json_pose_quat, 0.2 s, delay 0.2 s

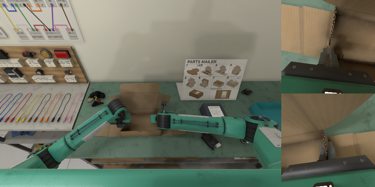R 526 -115 18, 57 1 -82, 2 -100 0, 2. L 446 112 44, 0 0 -100, 2 -100 0, 10. Base. Head 0 50. Camera 128 0 739, 64 0 -77, 0 -100 0
{"right": {"position": [0.526, -0.115, 0.018], "rotation": [0.003, -0.955, -0.011, -0.296], "gripper": 0.002}, "left": {"position": [0.446, 0.112, 0.044], "rotation": [0.000, -1.000, -0.011, -0.002], "gripper": 0.010}, "base": [0.000, 0.000, 0.000], "head": [0.001, 0.873]}

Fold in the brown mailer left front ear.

{"right": {"position": [0.525, -0.115, 0.004], "rotation": [0.003, -0.955, -0.011, -0.297], "gripper": 0.000}, "left": {"position": [0.467, 0.209, 0.052], "rotation": [-0.007, -1.000, -0.011, -0.012], "gripper": 0.059}}
